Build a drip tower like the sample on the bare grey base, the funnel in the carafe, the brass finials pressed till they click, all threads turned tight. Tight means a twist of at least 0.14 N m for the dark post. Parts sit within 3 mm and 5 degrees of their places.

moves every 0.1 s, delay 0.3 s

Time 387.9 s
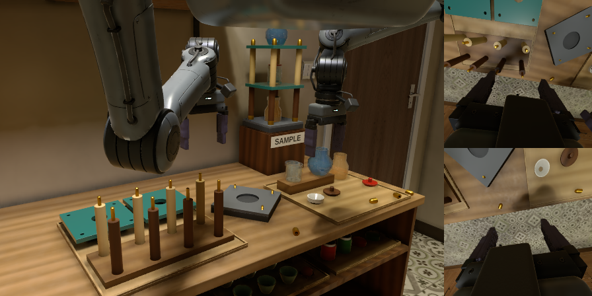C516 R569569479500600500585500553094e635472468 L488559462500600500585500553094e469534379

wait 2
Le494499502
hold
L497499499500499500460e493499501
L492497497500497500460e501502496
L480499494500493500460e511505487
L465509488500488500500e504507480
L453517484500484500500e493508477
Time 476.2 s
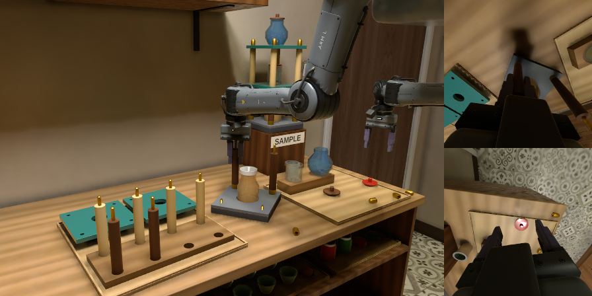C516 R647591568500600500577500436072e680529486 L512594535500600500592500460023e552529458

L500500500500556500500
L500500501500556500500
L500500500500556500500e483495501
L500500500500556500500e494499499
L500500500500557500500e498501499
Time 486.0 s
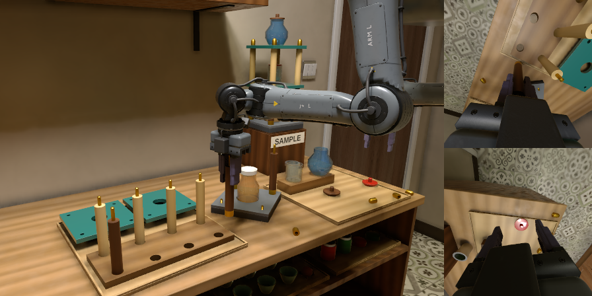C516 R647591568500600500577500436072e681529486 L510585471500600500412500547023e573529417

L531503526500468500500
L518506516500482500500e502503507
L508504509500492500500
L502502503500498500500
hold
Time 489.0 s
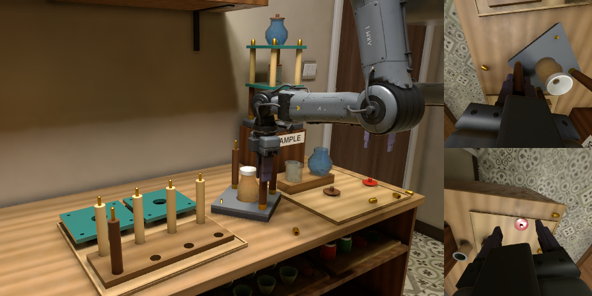C516 R647591568500600500577500436072e680529486 L531593492501600500486500599023e580528418

L499503500501557501500
L499503500501557501500
L499503500501557501500
L499503500500557501500
L499503500500558501500
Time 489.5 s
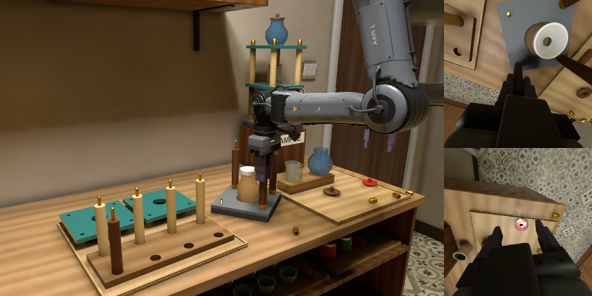C516 R647591568500600500577500436072e680529486 L531593492500600500581500558023e582528419

L500503500501558501500
L500503500501557501500
L499503500500557501500
L499503500500557501500
L499503500500558501500
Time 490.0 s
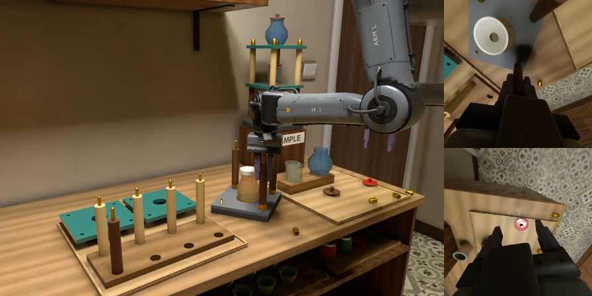C516 R647591568500600500577500436072e680529486 L531593492500600500589500455023e582529423

L499503500500558501500
L499503500500557501500
L499503500500557501500e492502497
L499503500501558501500e494500490
L499503499500558501500e494500492
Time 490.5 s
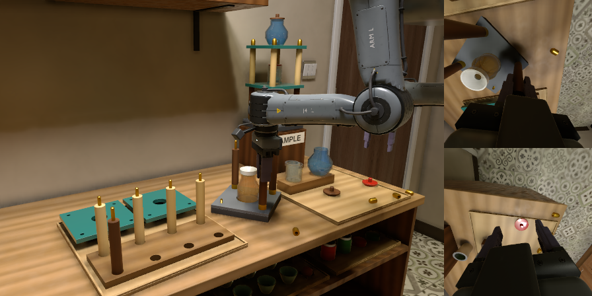C516 R647591568500600500577500436072e680529486 L531593492500600500501500400023e580530430

L499503500500557501500e492500493
L499503500500557501500e491500493
L499503500500554500510e491501495
L499503500500533500509
L499503500501512501500
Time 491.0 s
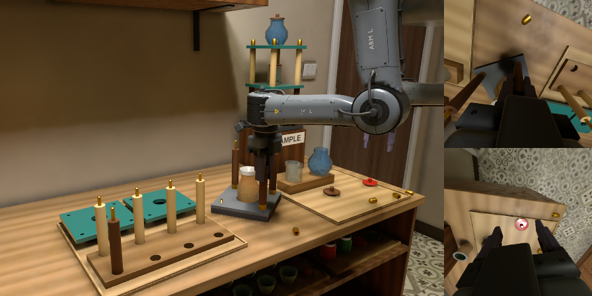C516 R647591568500600500577500436072e681529486 L531593492500600500412500452023e581531430

hold
hold
hold
L500499499500500500500
hold
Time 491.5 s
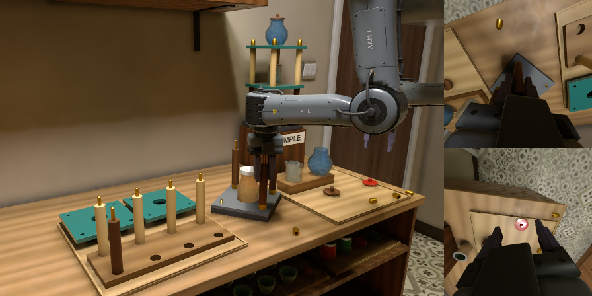C516 R647591568500600500577500436072e681529486 L531594493500600501400500491032e578531429

L500500501
hold
hold
L500500500500476500500
L500500500500452500500
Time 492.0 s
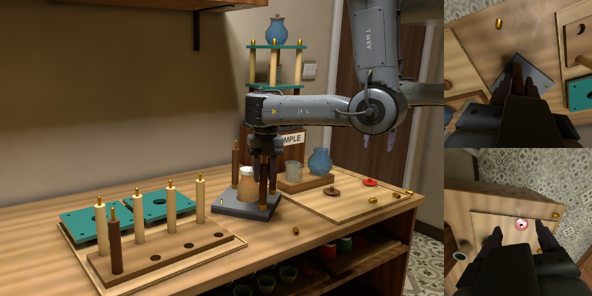C516 R647591568500600500577500436072e681529486 L531594492500600501400500491032e578531429

L501500499500444500500
L500500499500444500500
L500500500500444500500
L500500500501444500500
L500500500501444500500
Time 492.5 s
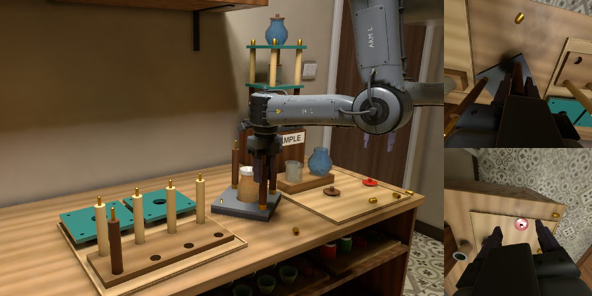C516 R647591568500600500577500436072e681529486 L531594492500600500429500429032e581529424

L500500500500444500500
L500500501500444500500
L500500500500443500500
L500500500500444500500
L500500500500444500500
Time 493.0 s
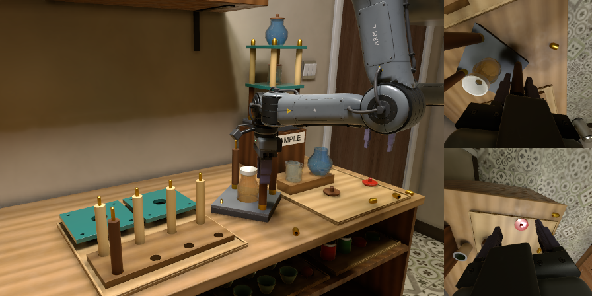C516 R647591568500600500577500436072e681529486 L531594492500600501529501404032e582528420

L500500500500444500500
L500500500500444500500
L499500500500444500500
L499500500500444500500
L500500500500443500500
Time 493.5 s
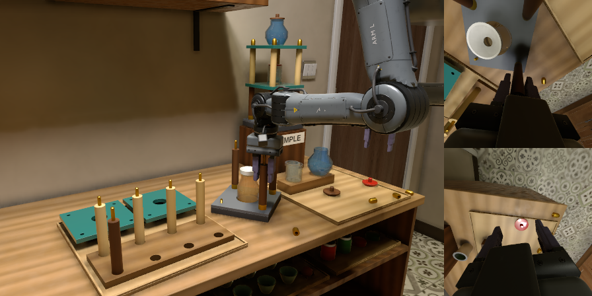C516 R647591568500600500577500436072e681529486 L531594492500600501598500482032e581528417

L500500500500443500500
L500500500501444500500
L500500500501444500500
L500501500500444499500
L499500500500444499500e488505510
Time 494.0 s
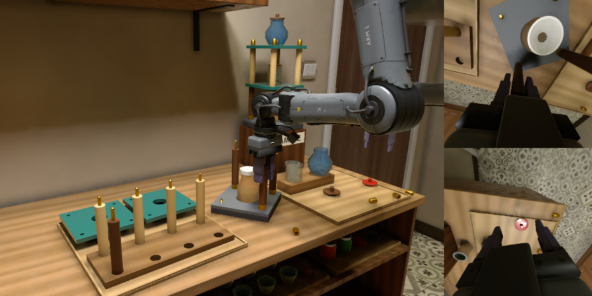C516 R647591568500600500577500436072e681529486 L530593492499600501553500585032e578528418

L500500500500444500500
L500500500500444500500
L500500499500444499500e492502508
L500500500500444499500e496500504
L500501500500444500500e498500500
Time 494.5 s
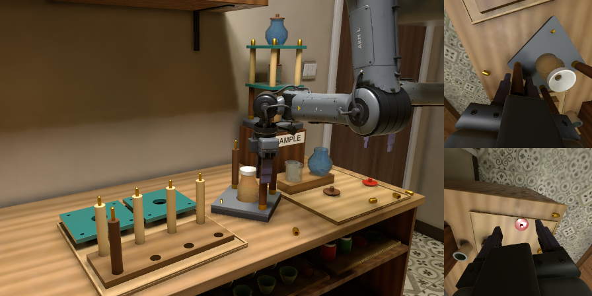C516 R647591568500600500577500436072e681530486 L531594492499600501449499586032e574530423

L500501499500444500500e498499500
L500500500500444499500e499499499
L500500500500447499468e500499499
L500500499500467500500
L500500500500489500500
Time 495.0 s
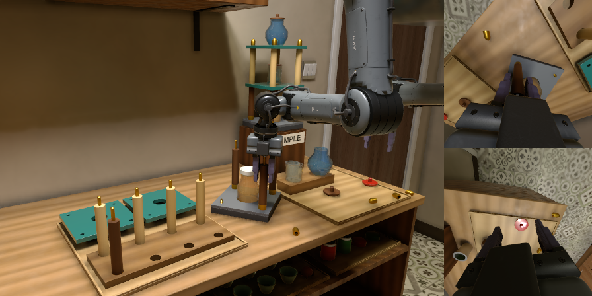C516 R647591568500600500577500436072e681529486 L530594492500600501400500496032e573531424

hold
hold
hold
hold
hold
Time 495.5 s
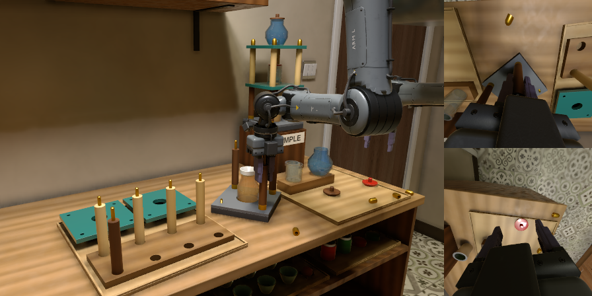C516 R647591568500600500577500436072e681529486 L531594492500600501406500467023e572531424

L500500500500524500500
L499500500500548501500
L499500500500556501500
L499500500500557501500
L499500500500557501500
L499500500500557501500
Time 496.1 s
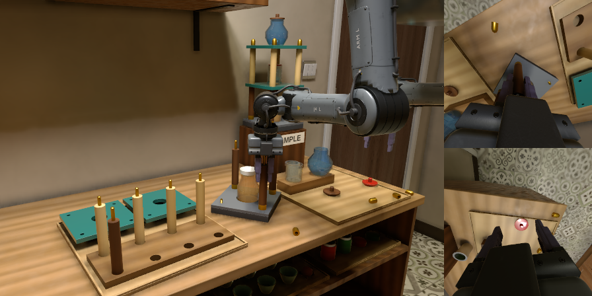C516 R647591568500600500577500436072e681529486 L531594492500600501406500534023e576530422

L499500500500556501500
L499500500500556501500
L500500500500557502500
L500500500500556502500
L500500500500556501500
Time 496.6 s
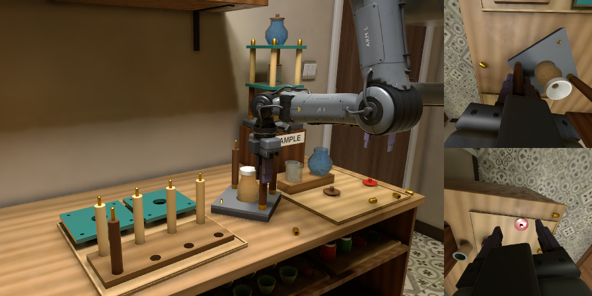C516 R647591568500600500577500436072e681529486 L531594492501600500487500599023e580528419

L500500500500556501500
L500500500501556501500
L500500500501556501500
L499500500501556501500
L500500500501556501500
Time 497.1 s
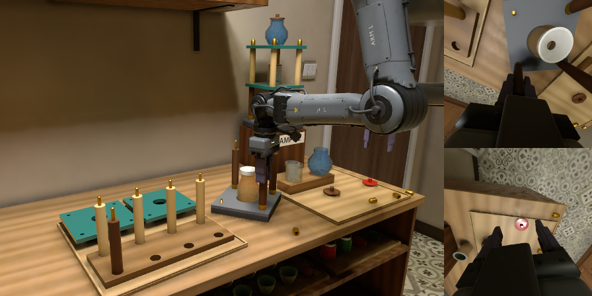C516 R647591568500600500577500436072e681529486 L531594492500600500575500566023e581528418

L500500500501556501500
L499500500500556501500
L499500500501556501500
L499500500501556501500
L499500500500557501500
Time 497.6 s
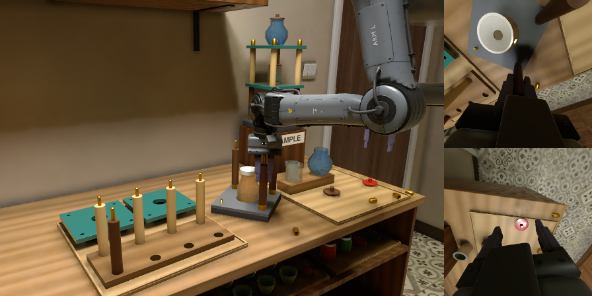C516 R647591568500600500577500436072e681529486 L531594493500600500589500454023e582529421

L499500500500557501500
L499500500500556501500
L499500500500555501500
L499500500500556501500e493502505
L499500500500556500500e496501500
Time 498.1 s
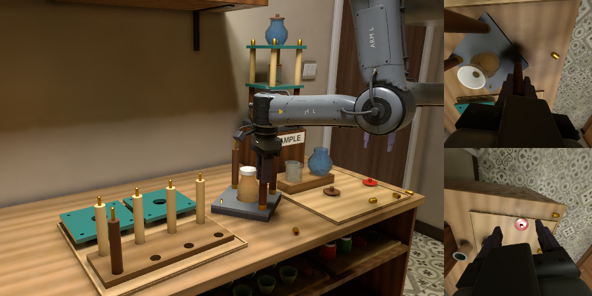C516 R647591568500600500577500436072e681529486 L531594492500600500511500401023e580530426

L499500500500556500500e497500497
L499500500500556501500e497500497
L499500500500556501500e497501499
L499500500500552501510e496500499
L499500500500533500509
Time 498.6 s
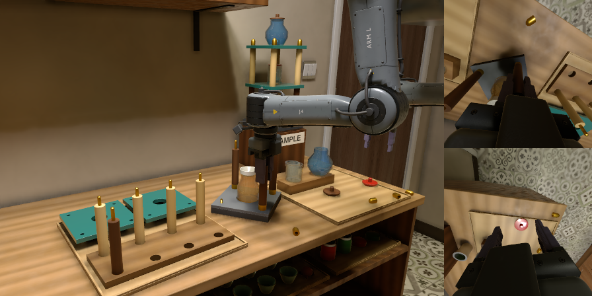C516 R647591568500600500577500436072e681529486 L531594492500600500417500444023e579530428

hold
hold
hold
hold
hold
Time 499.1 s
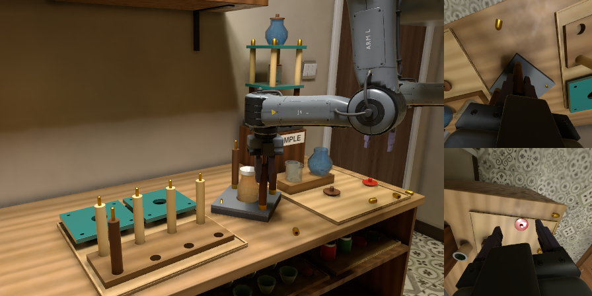C516 R647591568500600500577500436072e681529486 L530594492500600500400500491033e578531429

hold
L500500500501476500500
L500500500501452500500
L501500499500444500500
L500500500500444500500
L500500501500444500500
L500500500500444500500
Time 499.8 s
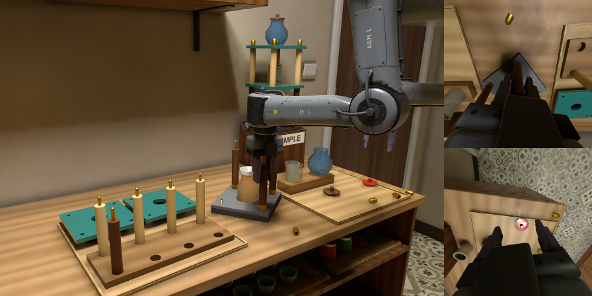C516 R647591568500600500577500436072e681529486 L530594492500600501416500446032e580530425

L500500500500444500500
L500500500501444500500
L500500500501444500500
L500500500500444500500
L500500500500443500500
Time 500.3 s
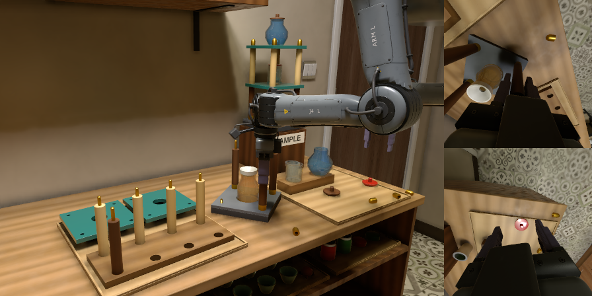C516 R647591568500600500577500436072e681529486 L531594492500600500508500400032e582528421

L499500500500443500500
L500500500500444500500
L500500500500444500500
L500500500500444500500
L500500500500444499500
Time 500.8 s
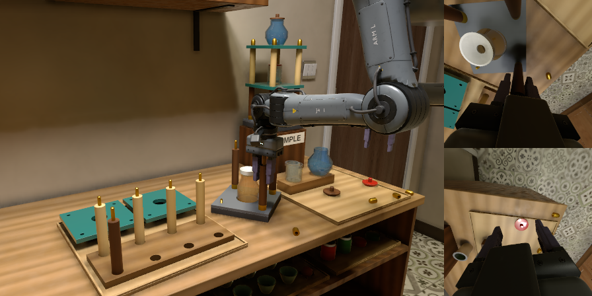C516 R647591568500600500577500436072e681529486 L530594492500600501592501461032e581528418

L500500500500444499500
L500500501500444500500
L499500500500444500500e490503505
L499500500500444500500
L500500500500444500500
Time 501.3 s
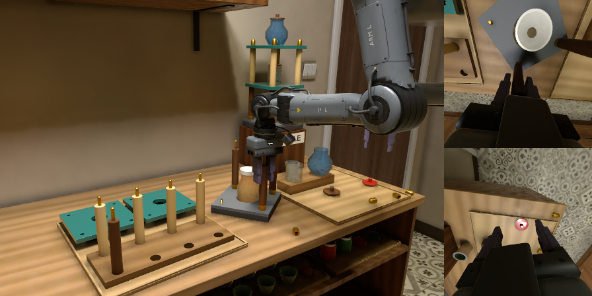C516 R647591568500600500577500436072e681529486 L531594492500600501577500563032e579528418

L500500499500444500500
L500500499500443499500
L500500500500443499500
L500500501500444500500e493501507
L500500500500445500500e496500503
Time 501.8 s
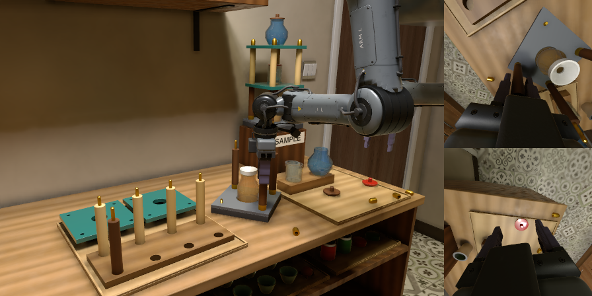C516 R647591568500600500577500436072e681530486 L530594492500600501480499598032e575530422

L500500499500444500500e498500500
L500500500500444499500e499500499
L500500500500443499500e500499499
L500500500500447500468e500500500
L500500500500468500500
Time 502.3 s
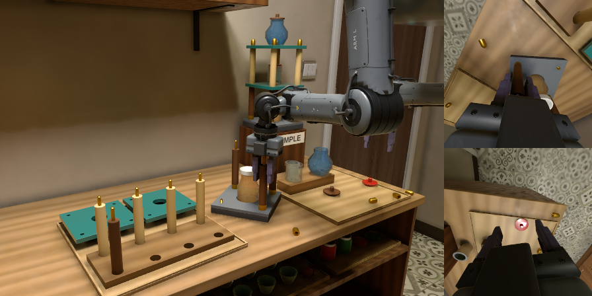C516 R647591568500600500577500436072e681529486 L530594492500600501404499528032e573531424

L500500500500489500500
hold
hold
hold
hold
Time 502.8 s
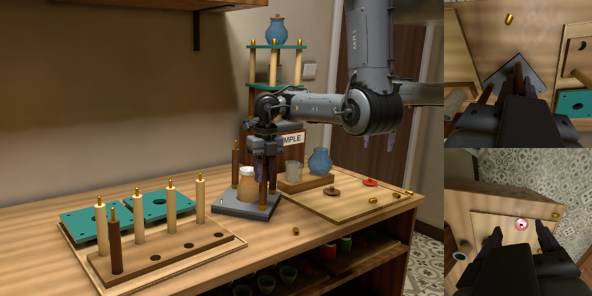C516 R647591568500600500577500436072e681529486 L531594492500600501406500467023e573531425

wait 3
L499500499
hold
hold
L499500499500524501500
L499500499500548501500
L499500499500556501500
L499500499499557501500
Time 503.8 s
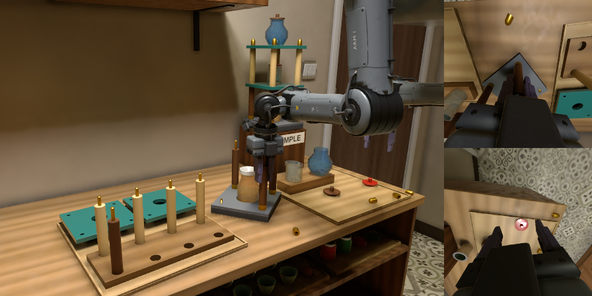C516 R647591568500600500577500436072e681529486 L531594492500600501402500482023e574530424

L499500499499558501500
L499500499500557501500
L499500499500557501500
L498500499500557501500
L499500499500558502500
